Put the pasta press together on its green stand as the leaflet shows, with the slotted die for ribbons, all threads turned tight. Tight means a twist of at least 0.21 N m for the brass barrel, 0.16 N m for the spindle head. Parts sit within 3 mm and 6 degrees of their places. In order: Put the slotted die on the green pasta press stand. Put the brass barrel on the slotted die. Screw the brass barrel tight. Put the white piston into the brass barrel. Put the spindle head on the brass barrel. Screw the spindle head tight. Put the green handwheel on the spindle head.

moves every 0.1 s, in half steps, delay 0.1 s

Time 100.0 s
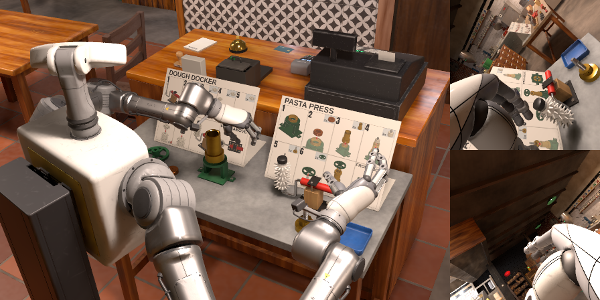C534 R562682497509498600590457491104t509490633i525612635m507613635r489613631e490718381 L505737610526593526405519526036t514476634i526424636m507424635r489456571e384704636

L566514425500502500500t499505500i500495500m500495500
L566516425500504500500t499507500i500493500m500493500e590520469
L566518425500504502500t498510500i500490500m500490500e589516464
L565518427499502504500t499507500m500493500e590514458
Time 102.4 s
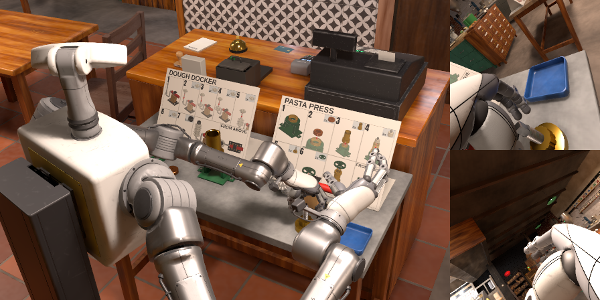C534 R562682497509498600590457491104t509490633i525612635m507613635r489613631e490719381 L547776566500600504400501496058t513486634i526412636m507412635r489456571e439725598

L498538502496488499500i500501500m500501500
L496534499496492499500t501491499i500504499m500504499r500500499
L496520499t500498500i500502500m500502500r500500501
Lt500493500i500504500m500504500r500500499
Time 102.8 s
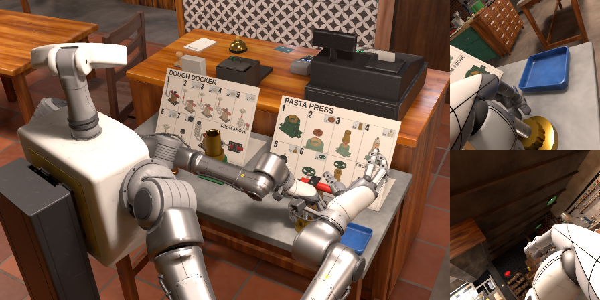C534 R562682497509498600590457491104t509490633i525612635m507613635r489613631e490719381 L547784566500600500401500488051t513481634i526414635m507415635r489456571e437730593

L498498500500500500500t499503500i500500501m500500501r500500501
Lm500499500
Lt500499500i500502500m500501500
L498496502t501494500i500506499m500506500
L498494502502500500500t502490500i500509499m500509500
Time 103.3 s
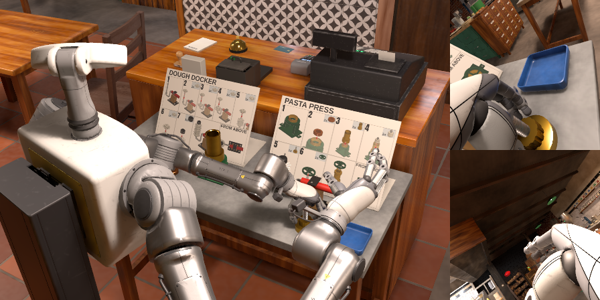C534 R562682497509498600590457491104t509490633i525612635m507613635r489613631e490719381 L547784566500600499401500488051t513483634i526415636m507415635r489456572e437731592

Lt502489500i500511500m500511500
Lt500501500i500501500m500501500
Lt500494499i499500500m500500499r500500498
Lt501482495i499505498m500505497r500500497
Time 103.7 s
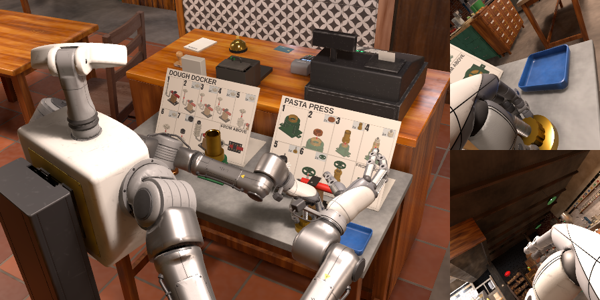C534 R562682497509498600590457491104t509490633i525612635m507613635r489613631e490719381 L547784567500600500401500488037t514477634i526424635m507424635r489456572e438730593

Lt503471491i499512497m500512495r500500497
Lt502472491i499512497r500500497
L498492500t502471491i498516496m499514496r500500497
L496482501t502472491r500500497
